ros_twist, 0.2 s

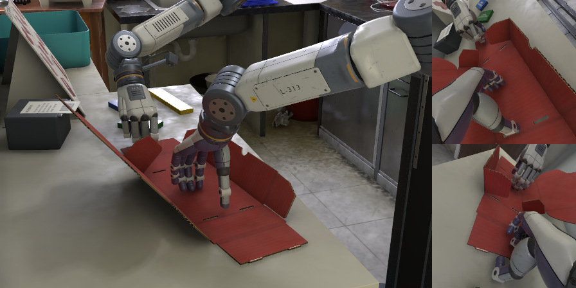R 506 -239 780, -1 11 -99, 15 98 11, 31, tips 16 15 107, 16 78 108, 6 44 74, -10 40 66, -22 39 60. L 500 36 802, 1 10 -100, -6 99 10, 82, tips 15 2 125, 21 -95 125, 4 -95 125, -13 -96 121, -28 -97 106. Base. Camera 941 912 1311, -42 -82 -39, -89 46 0

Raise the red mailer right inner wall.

right_twist: {linear: {x: 0.000, y: 0.034, z: -0.003}, angular: {x: -0.01, y: -0.01, z: 0.00}}
right_gripper: {position: 0.031}
right_thumb: {thumb_x: 0.000, thumb_y: 0.000, thumb_z: 0.000}
right_index: {index_x: 0.000, index_y: 0.000, index_z: 0.000}
right_middle: {middle_x: 0.000, middle_y: 0.000, middle_z: 0.000}
right_ring: {ring_x: 0.000, ring_y: 0.000, ring_z: 0.000}
right_little: {little_x: 0.000, little_y: 0.000, little_z: 0.000}
left_twist: {linear: {x: 0.000, y: 0.000, z: 0.000}, angular: {x: 0.00, y: 0.00, z: 0.00}}
left_gripper: {position: 0.090}
left_thumb: {thumb_x: 0.000, thumb_y: 0.000, thumb_z: 0.000}
left_index: {index_x: 0.000, index_y: 0.000, index_z: 0.000}
left_middle: {middle_x: 0.000, middle_y: 0.000, middle_z: 0.000}
left_ring: {ring_x: 0.000, ring_y: 0.000, ring_z: 0.000}
left_little: {little_x: 0.000, little_y: 0.000, little_z: 0.000}
cmd_vel: {linear: {x: 0.000, y: 0.000}, angular: {z: 0.00}}
